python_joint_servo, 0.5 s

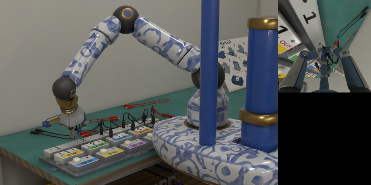R joints -28 52 43 100 -72 80 151, 417 302 82, 44 -44 -78, 54 -56 63, 3, tips 0 -5 144, 11 3 145, -10 3 145. Torso joints 491. Base. Camera -845 1162 599, 71 -66 -24, -68 -73 -2
arm.servo_j([-0.496, 0.908, 0.751, 1.743, -1.249, 1.394, 2.632])
arm.gripper.move(0.003)
arm.move_thumb(0.000, -0.005, 0.144)
arm.move_index(0.011, 0.003, 0.145)
arm.move_middle(-0.010, 0.003, 0.145)
torso.move(0.491)
base.move(0.000, 0.000, 0.000)

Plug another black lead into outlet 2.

arm.servo_j([-0.496, 0.947, 0.748, 1.675, -1.198, 1.445, 2.519])
arm.gripper.move(0.011)
arm.move_thumb(0.001, -0.001, 0.142)
arm.move_index(-0.021, -0.004, 0.122)
arm.move_middle(0.019, -0.004, 0.125)
